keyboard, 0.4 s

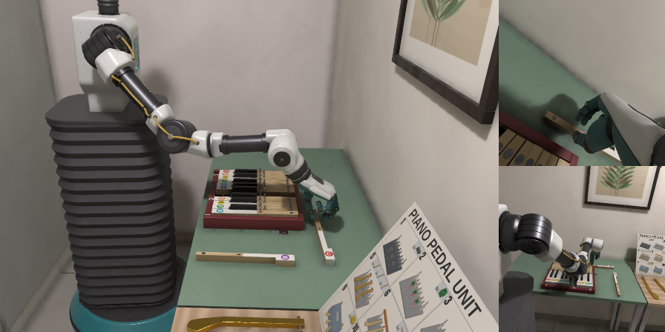R 206 622 1034, 3 100 -1, 100 -3 -2, 16, tips 15 31 124, 24 63 126, 6 62 125, -10 40 66, -22 39 59. Base. Camera 665, 1 42 91, 100 -2 0

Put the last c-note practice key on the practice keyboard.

> a2 f12 s1 q2 l1 z4 thumb -1 -2 0 index 0 2 -1 middle 0 2 0
